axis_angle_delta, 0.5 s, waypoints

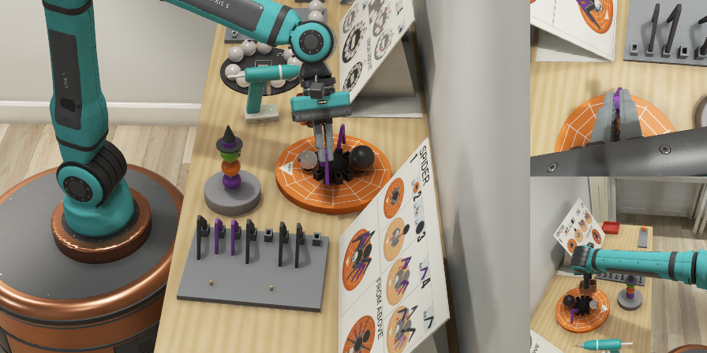R 668 -228 942, 18 -52 -83, -94 -33 0, 5. Camera 798 -1572 2042, -14 75 -65, 99 16 -3

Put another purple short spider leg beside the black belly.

position: 3.3 3.7 -4.4; rotation: 0.09 -0.19 0.98 2.0; gripper: 0.0
